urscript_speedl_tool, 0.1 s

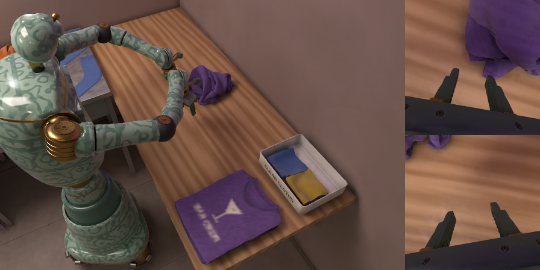R -104 1068 1053, 12 98 14, 79 -1 -62, 60. L -164 1123 1298, 24 95 18, 60 0 -80, 46. Base. Camera 1984, -3 77 64, 100 3 0

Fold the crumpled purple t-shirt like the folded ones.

speedl(in_tool([0.000, 0.000, 0.000, 0.00, 0.00, 0.00]), a=5) # right
rq_move(115) # right
speedl(in_tool([0.010, 0.007, 0.054, 0.00, 0.00, 0.00]), a=5) # left
rq_move(149) # left
set_base([0.000, 0.000, 0.00])
